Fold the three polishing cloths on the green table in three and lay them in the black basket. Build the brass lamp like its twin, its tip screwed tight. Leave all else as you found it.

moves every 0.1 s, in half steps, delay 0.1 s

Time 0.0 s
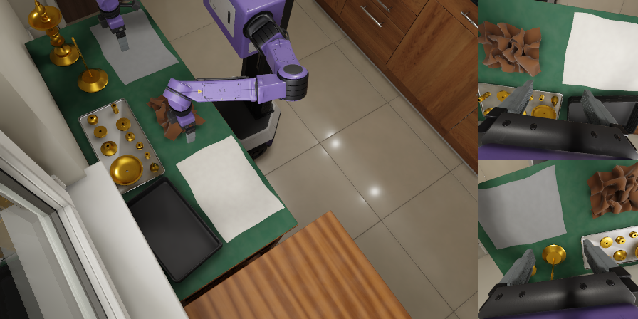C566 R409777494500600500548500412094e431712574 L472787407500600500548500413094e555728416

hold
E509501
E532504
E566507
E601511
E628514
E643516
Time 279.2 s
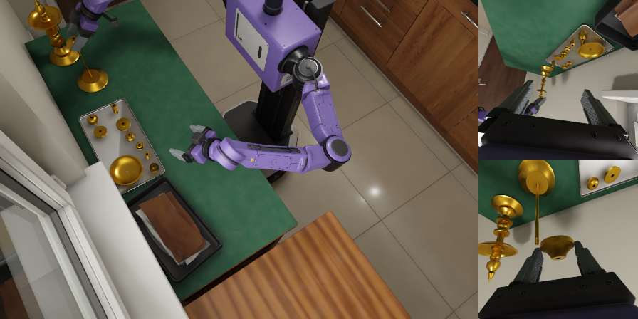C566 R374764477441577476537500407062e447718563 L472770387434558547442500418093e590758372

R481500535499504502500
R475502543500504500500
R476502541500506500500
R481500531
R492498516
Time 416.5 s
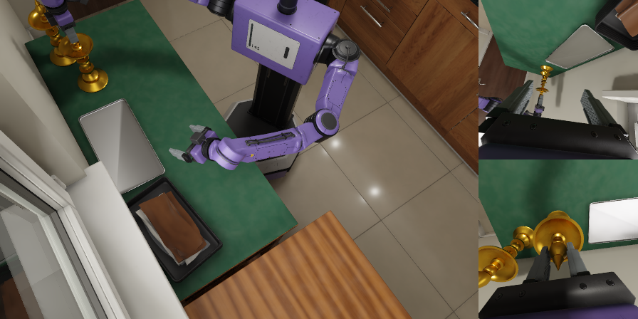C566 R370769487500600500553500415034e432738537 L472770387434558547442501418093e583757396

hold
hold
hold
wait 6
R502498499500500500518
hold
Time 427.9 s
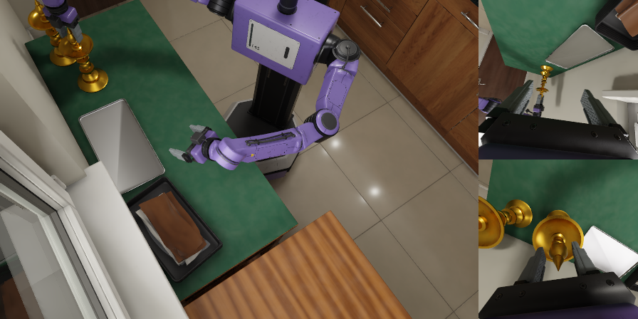C566 R370769487500600499598500478052e433736538 L472770387434558547442501418093e583757396

R500500500500352500500
R500500500500352500500
R500498500498352501500
R500500500498354501500
R500498500498354501500
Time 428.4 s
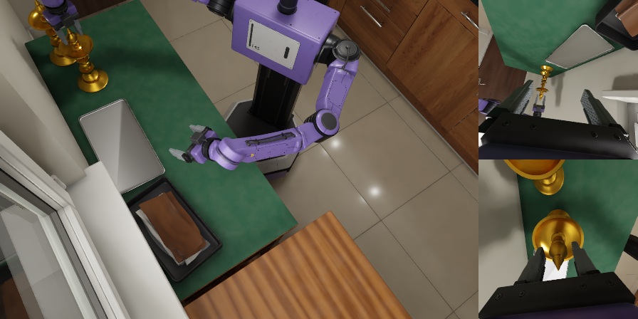C566 R370769486501600499562500579052e433734537 L472770387434558547442501418093e583757396

R500500500501354502500
R500498500500388500500
R500500500500436500500
hold
R501500502
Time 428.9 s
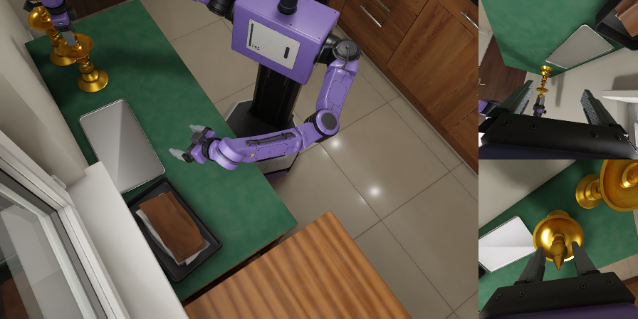C566 R370769486502600500474501597052e434732537 L472770387434558547442501418093e583757396

hold
hold
hold
R500500500500500500492
hold
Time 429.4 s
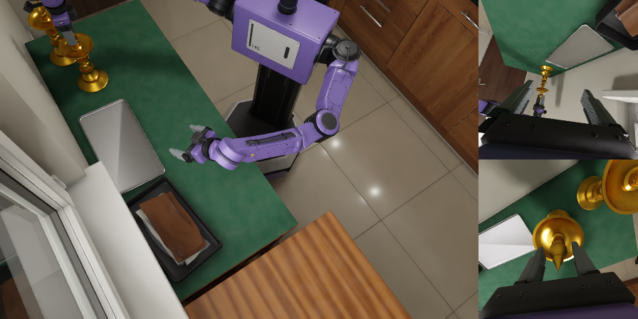C566 R370769487501600500472501596048e434732537 L472770387434558547442501418093e583757396

R500500500500500500492
hold
R502498499500500500492
hold
hold
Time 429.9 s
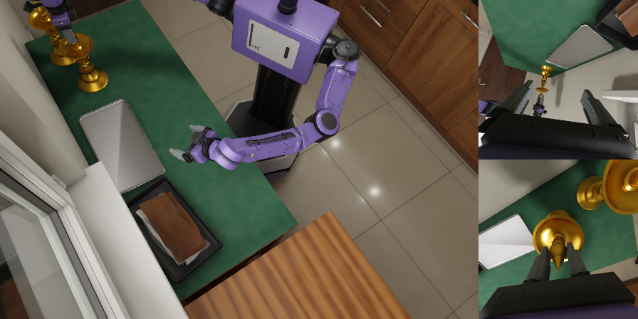C566 R370769487502600500472501596034e434732537 L472770387434558547442501418093e583757396

hold
R500498500500500500492
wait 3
R500498500500510500500
R500498500500540500500
R500498500500572500500
R500498500500592500500
R500498500500596500500
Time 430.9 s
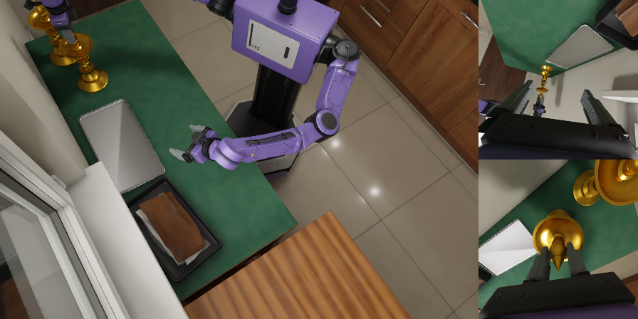C566 R370769487502600499491501600034e434732537 L472770387434558547442501418093e583757396

R500498500500598500500
R500498500501598502500
R500498500500598500500
R500498500500598500500
R500498500500598500500
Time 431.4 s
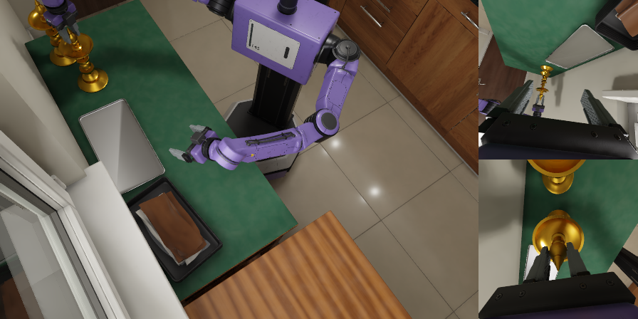C566 R370769487501600499561501579034e434734538 L472770387434558547442501418093e583757396

R501498502502598499500
R501498502502598499500
R503498500502598499500
R502500499500598500500
R502500499500598500500
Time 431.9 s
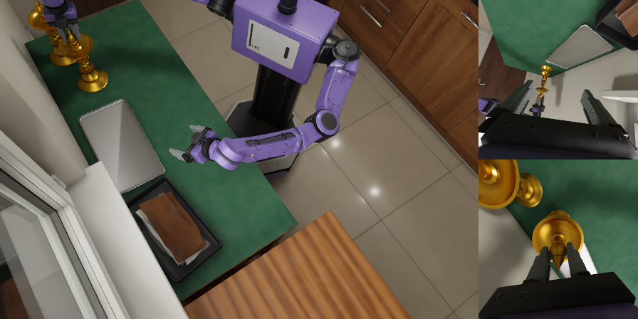C566 R370769487500600499599500517034e433735538 L472770387434558547442501418093e583757396

R502500499500598500500
R501500502500598500500
R501500502500598500500
R501500502500598500500
R500500500500598500500
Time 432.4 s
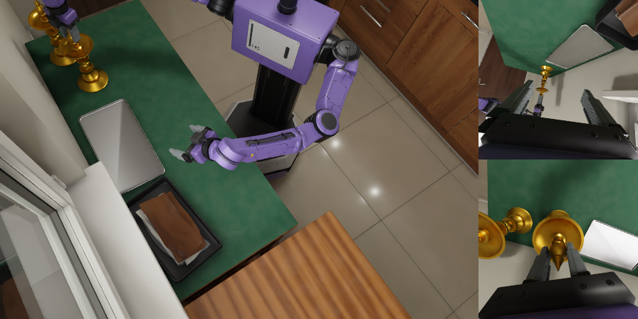C566 R370769487499600499584500445034e433736538 L472770387434558547442501418093e583757396

R500498500500598500500
R502498499500588500500
R502498499500560500500
hold
hold
